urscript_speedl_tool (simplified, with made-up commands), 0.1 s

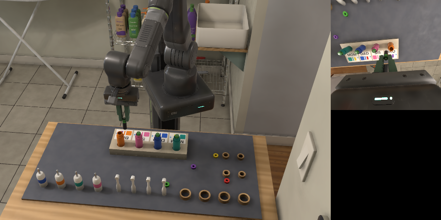R -150 849 946, 1 100 0, -99 1 10, 12. Base. Camera 1026, 0 65 76, 100 0 0

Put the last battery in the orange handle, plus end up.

speedl(in_tool([-0.002, 0.053, 0.029, 0.00, 0.00, 0.00]), a=5)
rq_move(255)
set_base([0.000, 0.000, 0.00])
